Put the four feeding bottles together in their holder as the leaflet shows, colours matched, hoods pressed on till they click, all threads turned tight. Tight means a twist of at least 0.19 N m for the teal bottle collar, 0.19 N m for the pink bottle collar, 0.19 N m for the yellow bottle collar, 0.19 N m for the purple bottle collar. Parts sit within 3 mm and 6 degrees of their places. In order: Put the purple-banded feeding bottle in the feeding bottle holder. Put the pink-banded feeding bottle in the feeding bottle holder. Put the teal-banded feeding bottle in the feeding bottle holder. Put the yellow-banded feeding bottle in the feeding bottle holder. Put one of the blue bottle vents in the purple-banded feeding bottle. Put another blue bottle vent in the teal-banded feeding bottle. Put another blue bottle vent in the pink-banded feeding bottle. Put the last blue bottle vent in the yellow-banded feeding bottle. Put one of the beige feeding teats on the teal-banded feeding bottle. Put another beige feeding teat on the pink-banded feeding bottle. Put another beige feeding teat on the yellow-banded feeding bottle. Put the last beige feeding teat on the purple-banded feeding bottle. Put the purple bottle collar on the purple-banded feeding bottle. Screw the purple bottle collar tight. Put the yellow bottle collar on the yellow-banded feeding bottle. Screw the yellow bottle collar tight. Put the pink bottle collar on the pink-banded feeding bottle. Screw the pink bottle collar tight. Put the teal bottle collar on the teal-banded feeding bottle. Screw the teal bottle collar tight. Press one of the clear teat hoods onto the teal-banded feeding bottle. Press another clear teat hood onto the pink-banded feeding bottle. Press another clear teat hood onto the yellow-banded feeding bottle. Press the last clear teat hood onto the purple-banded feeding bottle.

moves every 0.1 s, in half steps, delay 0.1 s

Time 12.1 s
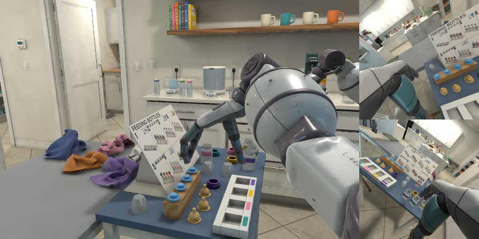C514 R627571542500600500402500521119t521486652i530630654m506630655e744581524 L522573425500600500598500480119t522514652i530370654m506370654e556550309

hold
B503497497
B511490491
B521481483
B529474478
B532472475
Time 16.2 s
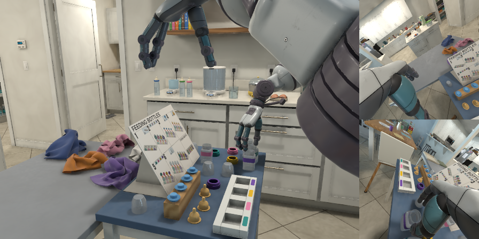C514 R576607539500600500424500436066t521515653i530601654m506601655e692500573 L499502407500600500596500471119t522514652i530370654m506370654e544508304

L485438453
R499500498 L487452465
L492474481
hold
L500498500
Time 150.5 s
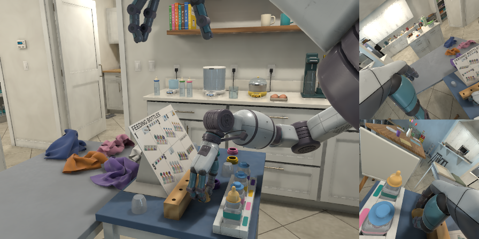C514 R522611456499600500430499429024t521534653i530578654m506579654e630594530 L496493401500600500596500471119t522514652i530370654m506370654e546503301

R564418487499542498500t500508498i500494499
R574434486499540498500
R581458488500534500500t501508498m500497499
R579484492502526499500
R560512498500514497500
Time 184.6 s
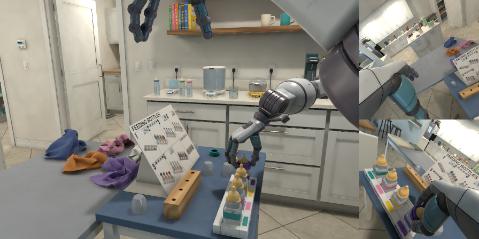C514 R558607494500600499400500504046t522523653i530589654m506590654e671550570 L497493401500600500596500471119t522514652i530370654m506370654e546503301

R497504503503604500500e409572461
R497504503503608500500e391562455
R498504501504602499500
R498504501504586499500e406548451
R498504501504562499500e425516468
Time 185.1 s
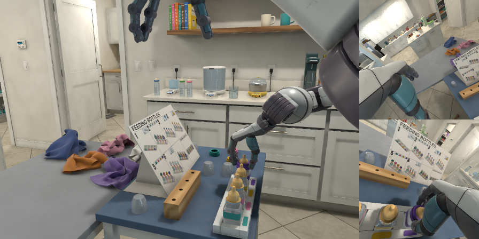C514 R558608494500600498439501580046t522523653i530589654m506590654e649565560 L497493401500600500596500471119t522514652i530370654m506370654e546503302

R500502503504534499500
hold
R501502502
hold
R501502502502500499500t501521496i499486497
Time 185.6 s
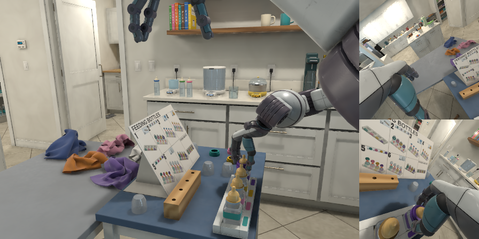C514 R558607494500600500457500590046t522523653i530589654m506590654e643564558 L497493401500600500596500471119t522514652i530370654m506370654e546503302

Rt500509499i500494499m500497499
Rt500499500i500501500m500501500
R500500500
Ri500501500m500501500
Rt500499500i500501500m500501500
Ri500502500m500502500
R500500500500484500500t500495500i500507500m500507500e513482513
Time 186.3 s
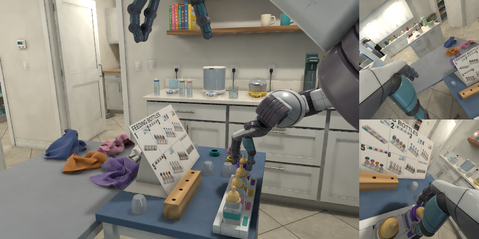C514 R558608494500600500457500590053t522520653i530592655m506593655e643564558 L497493401500600500596500471119t522514652i530370654m506370654e546503302

R502500499500460500500t500493500i500508500m500508500
R502498499500430500500t500496500
R506498498497406500500t500499500e600438553
R507498499497390500500t500502500
R506498501496388501500
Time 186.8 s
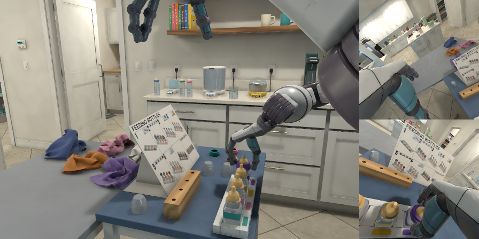C514 R558608494502600501412501548064t522515653i530600655m506600655e659553567 L497493401500600500596500471119t522514652i530370654m506370654e546503302

R503498500497396503500e595434534
R501496502495408504500
R501498502496416501500
R501500502494424499500
R500500503496428501500e513468507
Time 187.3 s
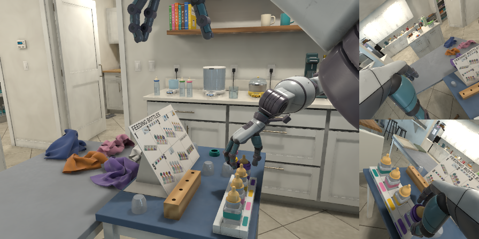C514 R559608493501600502405501470063t522516653i530600655m506600655e674541572 L497493401500600500596500471119t522514652i530370654m506370654e546503301

R501498504496430501500
R500496503496430501500
R501500502497430500500
R498500501497430500500e466502497
R498500501499426498500
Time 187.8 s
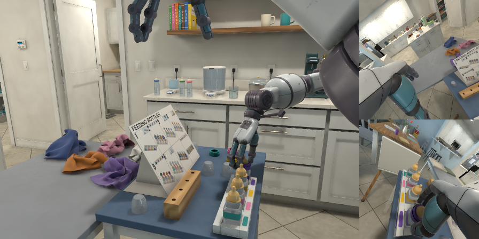C514 R559608494499600501444500417063t522516653i530600655m506600655e671538573 L497493401500600500596500471119t522514652i530370654m506370654e546503301

R500500503499420498500e437506489
R498498501499412498500
R498498504500402497500e407514478
R498500501500392497500
R497498503500388497500e386514464
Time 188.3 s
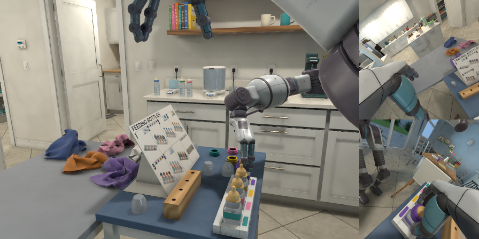C514 R560607495498600500514500401063t522516653i530600655m506600655e652541569 L497493401500600500596500471119t522514652i530370654m506370654e546503302

R497500500500386497500
R496498501503386497500e388504454
R497498500503388497500
R496496501503388497500e409492455
R497500500503388497500
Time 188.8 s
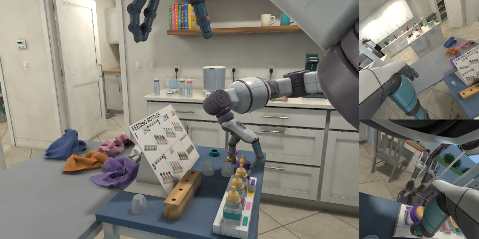C514 R559607495499600498594500466063t522516653i530600655m506600655e628543559 L497493401500600500596500471119t522514652i530370654m506370654e546503302

R494498499504386499500e431484463
R499500498504390499500e442466473
R496498498504406499500e452438482
R499498498504430499500e461422488
R499496498503460500500
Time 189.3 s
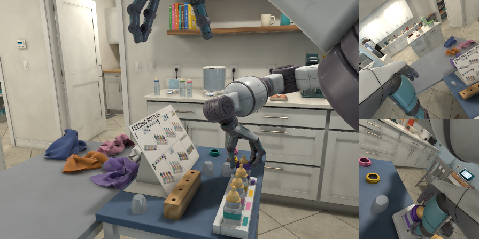C514 R558607495500600499590500543063t522516653i530600655m506600655e615532553 L497493401500600500596500471119t522514652i530370654m506370654e546503302

R501498502502484499500
hold
hold
hold
Rt500504500i499496500m500496500e496486498
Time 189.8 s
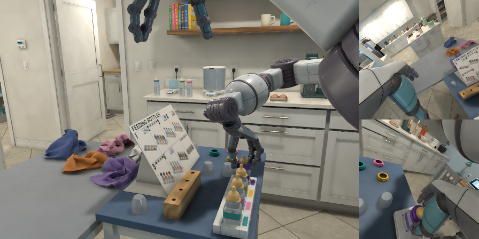C514 R558607495501600500589500546063t522517653i530600655m506600655e614529552 L496493401500600500596500471119t522514652i530370654m506370654e546503302

R500502497t500505500i499495500m500495500e493476498
Ri500495500m500495500
Rt499504500i500495500m500495500
Rt499504500i500495500m500495500
Rt499499500i500495500m500495500
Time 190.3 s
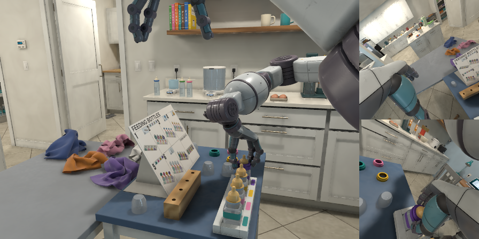C514 R558608495500600500589500546051t521521653i530593655m506593655e613526552 L496493401500600500596500471119t522514652i530370654m506370654e546503302

Rt500498500i500499500m500499500
R500500500500504500500t501508499i500496499m500498499
R500502500500524500500t502519497i500491498m500496498e501482502
R503502500500548500500t502525495i500487497m500493498e504466505
R503500500500576500500t502523496e516476513
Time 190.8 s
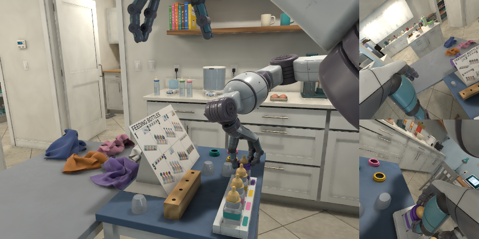C514 R559608495500600500595500531047t521523653i530590654m506591654e614523552 L497493401500600500596500471119t522514652i530370654m506370654e546503301

R506502501500596500500i499485497m500492498
R504502502498606501500t502522496e551514534
R506502501497610500500
R504502499497610500500
R503502497497610500500
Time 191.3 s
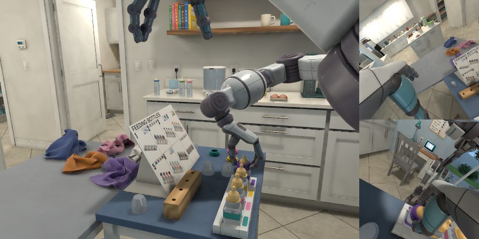C514 R559608495500600501583501445047t521523653i530590654m505590654e626526560 L497493401500600500596500471119t522514652i530370654m506370654e546504302

R502502499498608501500
R502502499498608501500e602504543
R502502499497610503500
R500502497497610503500e610488537
R502502499497602503500
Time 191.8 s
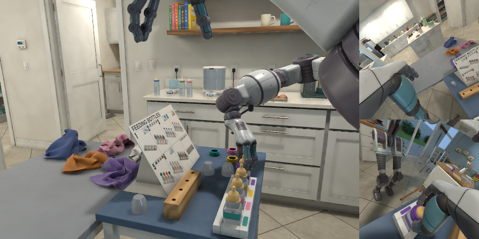C514 R559608494501600501504501400047t521523653i530590654m505590654e650526570 L497493401500600500596500471119t522514652i530370654m506370654e546504301

R499502498498594504500
R499502498498584504500
R499500498498574504500e554486510
R500502500500566503500
R500502500501562502500e531482506
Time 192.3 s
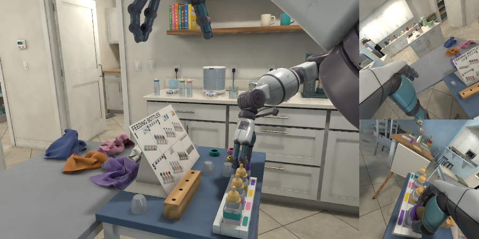C514 R559608494501600501433501425047t521523653i530590654m505590654e665523574 L497493401500600500596500471119t522514652i530370654m506370654e546503301

R500502500501560502500
R498502501500560503500
R498502501500558503500e514506501
R500502500501560502500
R497502500502566499500
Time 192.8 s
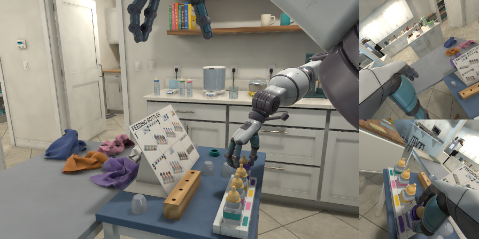C514 R559608494500600500405500469047t521523653i530590654m505590654e669523574 L497493401500600500596500471119t522514652i530370654m506370654e546503301

R497502500500572500500
R498502501503578500500
R498502501503586500500e441524488
R497502503503596500500
R497502503504602499500e391528470
